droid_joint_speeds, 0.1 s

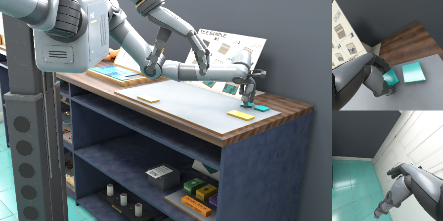R joints 83 133 -79 121 -73 54 -172, 431 -388 333, 0 -1 -100, 100 0 0, 96, tips 17 -13 122, 29 106 123, 6 107 125, -18 107 121. L joints 35 14 -9 63 -18 -90 83, 660 353 28, 0 0 -100, -28 -96 0, 45, tips 17 -16 124, 26 -77 125, 6 -77 125, -13 -40 61. Torso joints 677. Base. Camera 519 -1262 528, -12 94 -33, 99 13 3

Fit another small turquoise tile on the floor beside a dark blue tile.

[0.00, 0.00, 0.00, 0.00, 0.00, 0.00, 0.00, 0.00, 0.000, 0.000, 0.000, 0.000, 0.000, 0.000, 0.000, 0.000, 0.000, 0.000, 0.000, 0.000, 0.00, 0.00, 0.00, 0.00, 0.00, 0.00, 0.00, 0.47, -0.001, 0.021, 0.000, 0.001, -0.019, 0.001, 0.000, -0.018, 0.000, 0.000, 0.000, 0.000, 0.000, 0.000, 0.000, 0.00]
